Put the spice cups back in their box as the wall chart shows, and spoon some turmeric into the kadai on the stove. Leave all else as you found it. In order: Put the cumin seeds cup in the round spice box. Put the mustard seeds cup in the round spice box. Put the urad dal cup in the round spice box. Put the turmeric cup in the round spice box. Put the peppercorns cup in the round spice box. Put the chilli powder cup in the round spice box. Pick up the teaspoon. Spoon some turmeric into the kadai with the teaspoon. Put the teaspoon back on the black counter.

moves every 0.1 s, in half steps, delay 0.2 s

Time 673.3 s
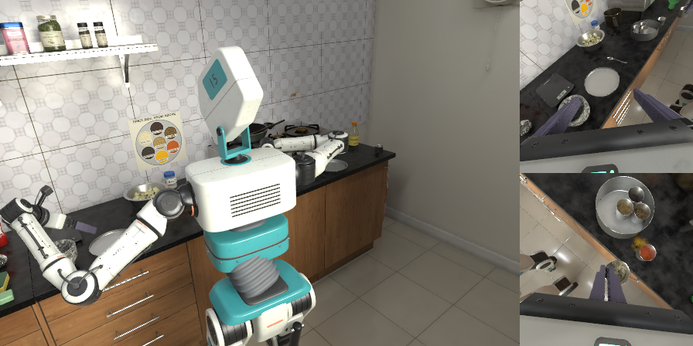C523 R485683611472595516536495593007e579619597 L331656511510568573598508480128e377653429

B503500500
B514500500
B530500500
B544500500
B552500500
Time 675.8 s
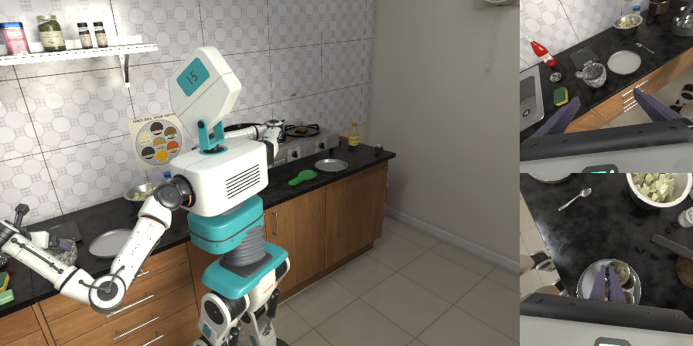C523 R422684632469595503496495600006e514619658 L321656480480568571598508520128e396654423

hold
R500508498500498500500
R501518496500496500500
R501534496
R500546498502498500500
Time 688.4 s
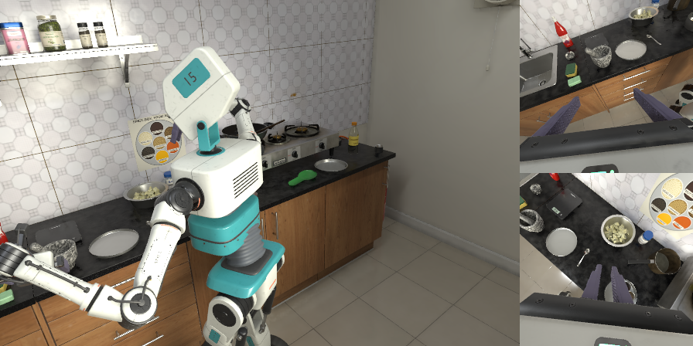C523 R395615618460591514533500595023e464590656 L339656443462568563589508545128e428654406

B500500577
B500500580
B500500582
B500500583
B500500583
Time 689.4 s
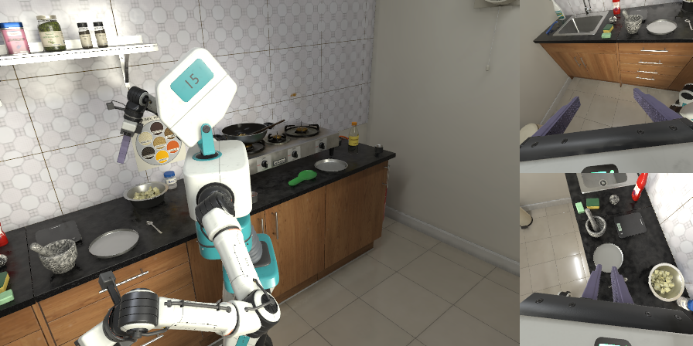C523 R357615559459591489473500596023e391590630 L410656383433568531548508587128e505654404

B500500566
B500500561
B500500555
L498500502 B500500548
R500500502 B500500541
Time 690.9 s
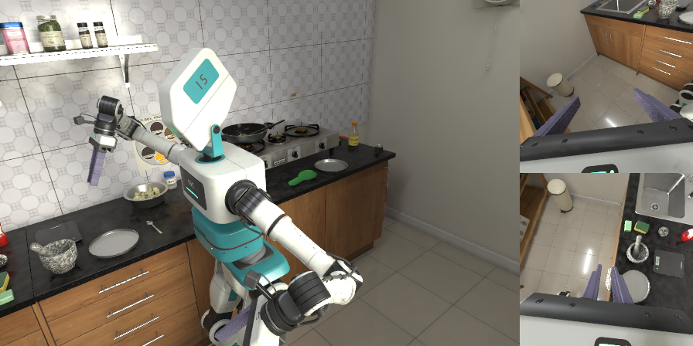C523 R355615515467591474438500579023e363590597 L471656372426568503511508599128e550653427

B467500500
B461500500
B456500499
B451500499
B447500499
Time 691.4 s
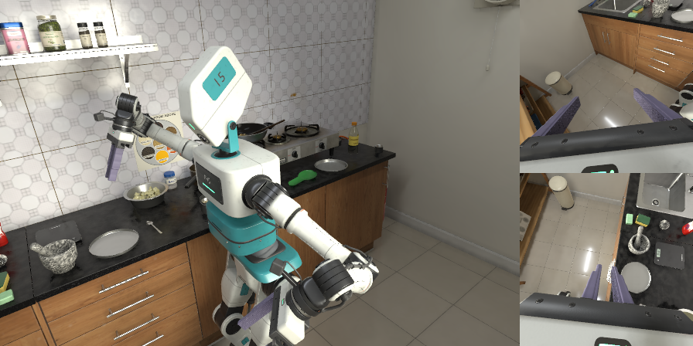C523 R370615525467591474438500579023e379590608 L486656382427568503511508599128e566653437

B444500499
B440500499
B436500499
B434500499
B432500499
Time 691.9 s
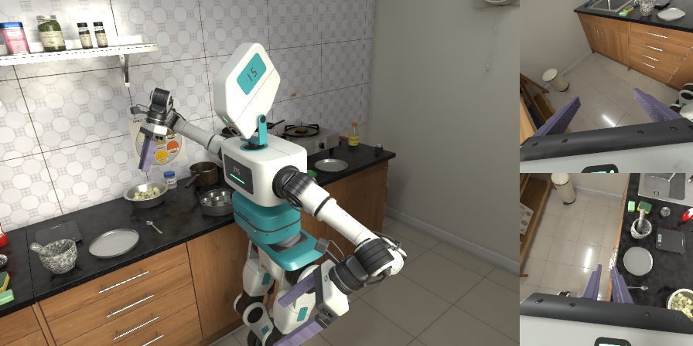C523 R396615542467591474439500579023e406590625 L511656399427568503511508599128e592654454

B429500500
B427500500
B427500499
B427500498
B427500499
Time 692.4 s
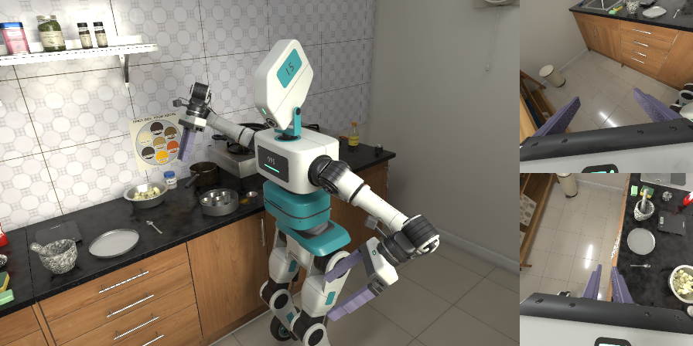C523 R428615563466591474439500579023e439590646 L544656419426568503511508599128e624654474

B427500499
B427500499
B429500499
R500500500 B431500499
B433500499
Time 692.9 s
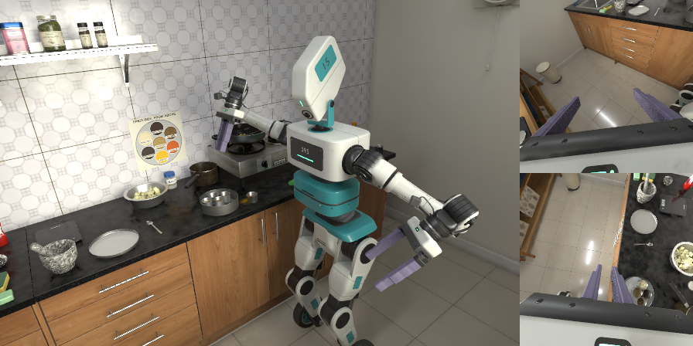C523 R462615585466591474439500579023e473590668 L577656441426568503512508599128e657654495

B436500499
B439500499
B443500500
B446500500
B451500499
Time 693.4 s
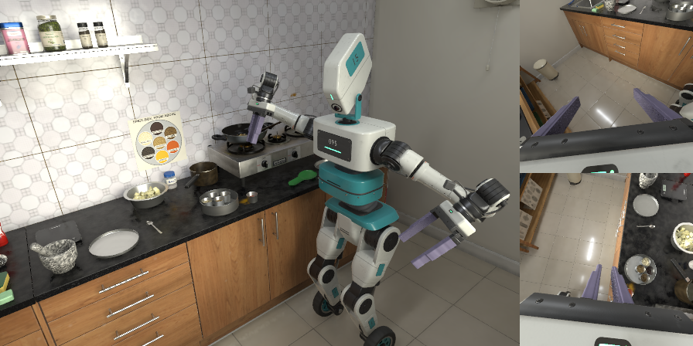C523 R492615604466591475440500580023e502590687 L606656459426568503512508599128e686654513

B456500499
B461500500
B465500500
B471500499
B476500499
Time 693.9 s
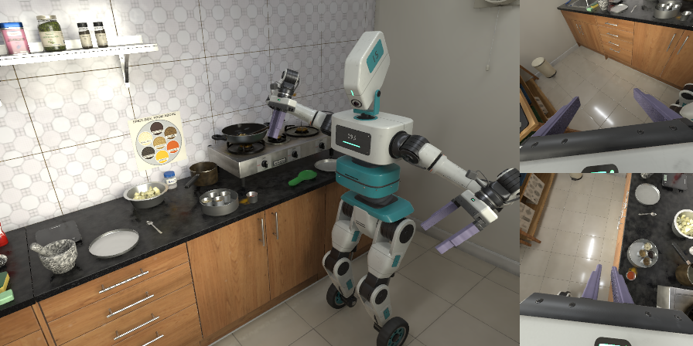C523 R513615617466591475440500580023e522590699 L627656472426568504512508599128e706654526

B482500500
B488500500
B494500500
B499500498
B501500494
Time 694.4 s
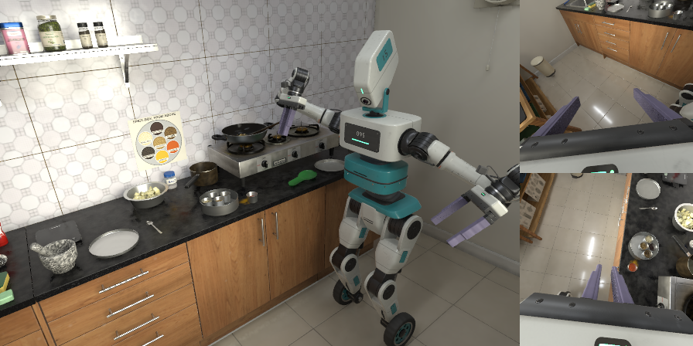C523 R522615623466591475440500580023e530590704 L635656478426568504512508599128e713654530

B500500488
B499500482
B500500476
R500500502 L498500500 B500500471
B500500465
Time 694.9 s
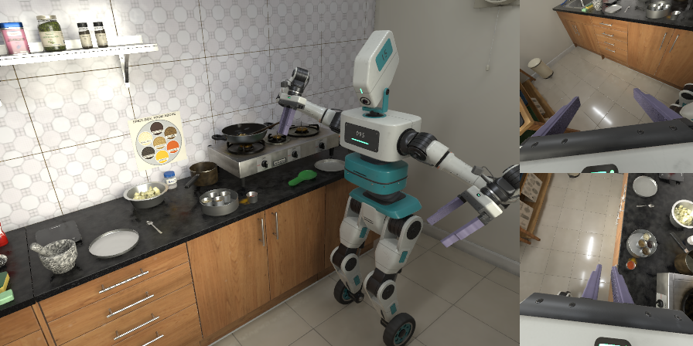C523 R521615627465591476443500582023e534590709 L629656478427568507517508598128e708654526

B500500460
B500500454
L498500500 B500500449
B500500445
B500500440
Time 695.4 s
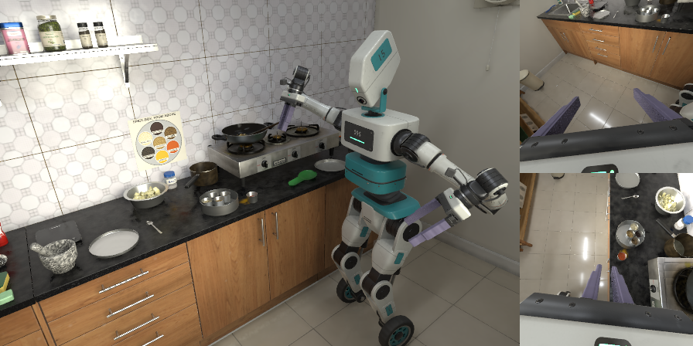C523 R521615645462591482456500590023e547590725 L605656481429568518531508595128e689653516

B500500436
R500500502 B500500432
B500500429
L500500502 B499500426
R502500500 B499500423
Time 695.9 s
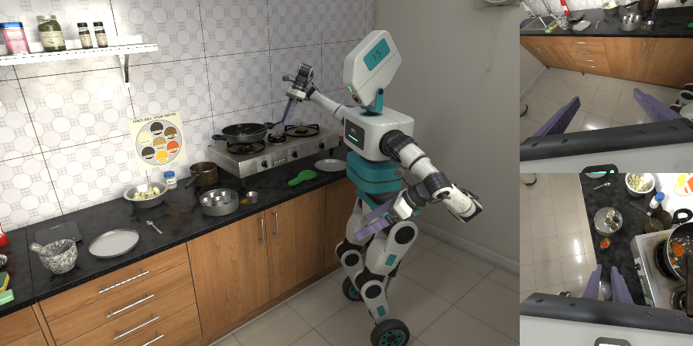C523 R528615673459591491479500598023e572590745 L569656494435568534553508585128e659653507

B500500420
B501500418
L498500500 B500500417
B500500416
B500500415
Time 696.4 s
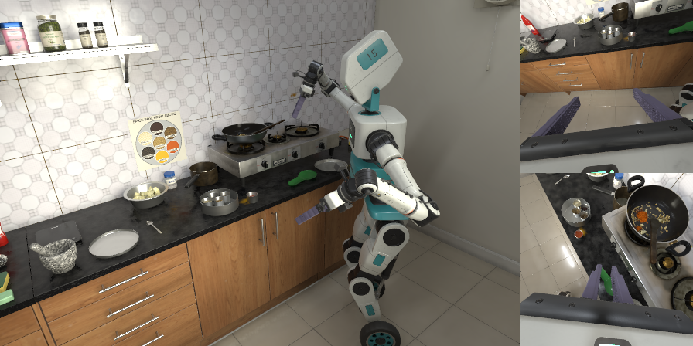C523 R544615704458591504509500600023e609590760 L531656521448568552576508565128e620653507

B500500415
B500500415
B500500415
B500500416
B500500418
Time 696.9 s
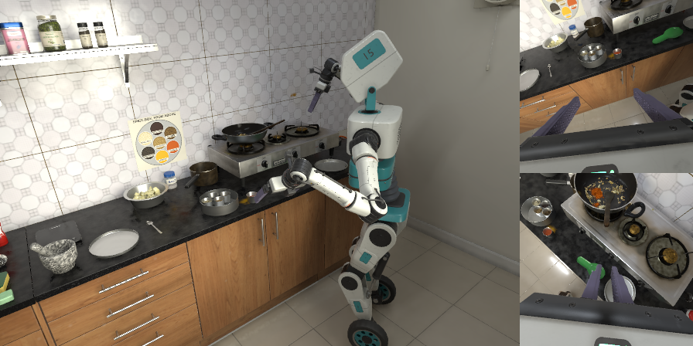C523 R572615730461591517540500592023e651590763 L501656561468568566592508538128e581653520

B500500420
B500500421
B500500424
B500500427
B500500431
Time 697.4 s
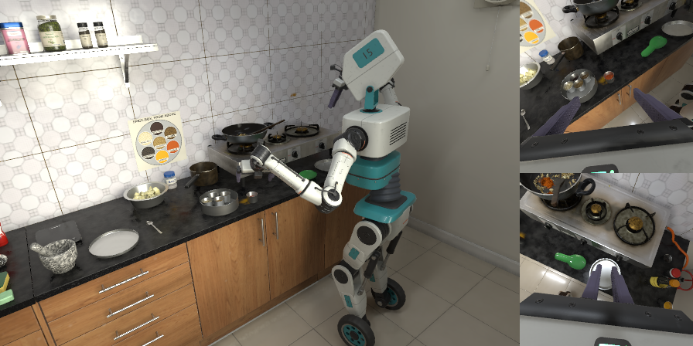C523 R604615746468591528566500575023e689590753 L485656606489568573599508508128e549653542

B500500434
B500500438
L500500498 B500500442
B500500447
R498500500 B500500452
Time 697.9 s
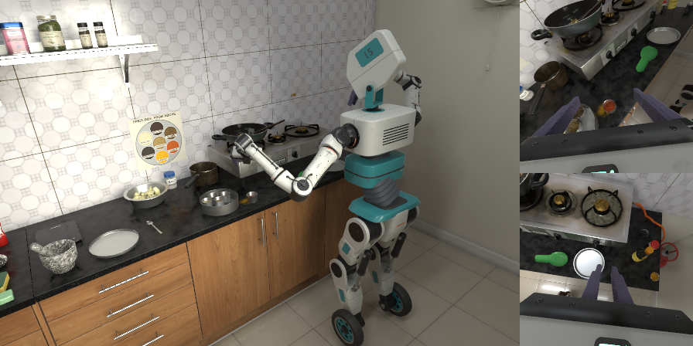C523 R634615751476591535583500556023e717590737 L483656646508568573598508483128e530653567

B500500457
B500500462
B500500468
L498498498 B500500473
B500500479
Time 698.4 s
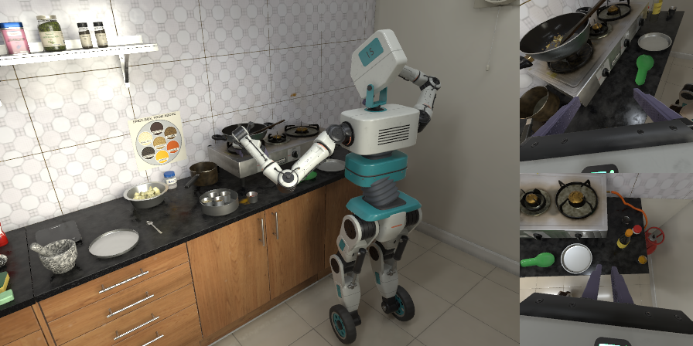C523 R653615750482591539591500542023e732590724 L487656671520568571594508467128e521653585

B500500485
R498500502 L500500498 B500500491
hold
hold
hold
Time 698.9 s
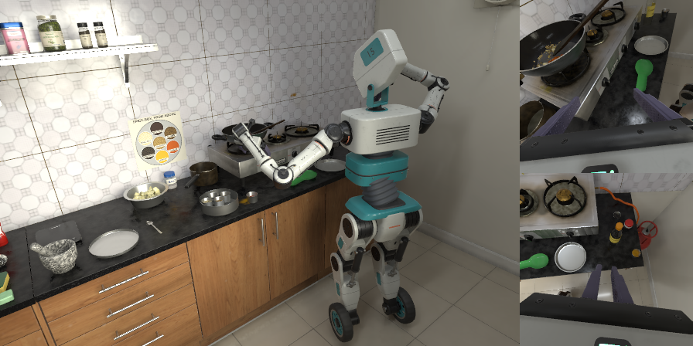C523 R660615750485591540593500536023e736590719 L490656680524568570592508461128e518653591

hold
R502502500
R505510507500502500500
R509520514
R518532522498504500500
R525542530498506500500
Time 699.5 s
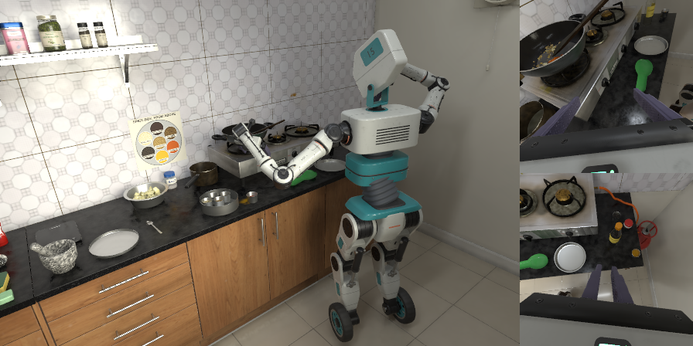C523 R661616751485591540594500535023e737591719 L490656680524568570592508461128e518653590

R530558541498508500500
R537570548498510500500
R540576553498512500500
R542576555498512500500
R542576554498512500500
